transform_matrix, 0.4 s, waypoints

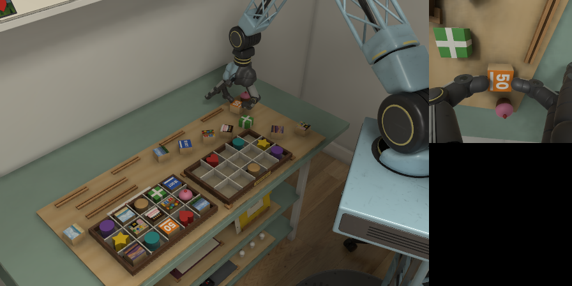R 628 -404 46, 4 0 -100, 98 -17 4, 34, tips 0 -30 158, 30 113 167, 0 27 160, -30 107 170. Base. Camera 170 917 987, 30 -72 -63, -92 -40 2
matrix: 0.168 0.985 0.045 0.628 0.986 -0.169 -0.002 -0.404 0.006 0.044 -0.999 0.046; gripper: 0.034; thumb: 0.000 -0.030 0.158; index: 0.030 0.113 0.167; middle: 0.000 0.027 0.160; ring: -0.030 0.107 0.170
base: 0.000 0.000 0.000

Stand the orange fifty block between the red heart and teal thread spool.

matrix: 0.176 0.983 0.044 0.620 0.984 -0.176 -0.005 -0.372 0.003 0.044 -0.999 0.083; gripper: 0.019; thumb: 0.000 -0.028 0.157; index: 0.030 0.116 0.164; middle: 0.000 0.024 0.159; ring: -0.030 0.109 0.168
